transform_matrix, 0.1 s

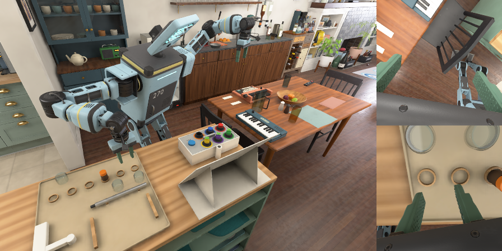R 286 -479 98, 1 0 -100, -23 -97 0, 46. L 424 440 389, 0 0 -100, 0 -100 0, 110. Base. Camera 899 -831 756, -47 66 -58, 81 59 1
right matrix: 0.973 -0.231 0.005 0.286 -0.231 -0.973 0.001 -0.479 0.005 -0.002 -1.000 0.098; gripper: 0.046
left matrix: 1.000 0.001 0.000 0.424 0.001 -1.000 -0.004 0.440 0.000 0.004 -1.000 0.389; gripper: 0.110
base: 0.000 0.000 0.000

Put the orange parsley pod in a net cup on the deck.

right matrix: 0.971 -0.241 0.003 0.263 -0.241 -0.971 0.000 -0.529 0.003 0.000 -1.000 0.094
left matrix: 1.000 0.001 -0.001 0.425 0.001 -1.000 -0.003 0.440 -0.001 0.003 -1.000 0.389
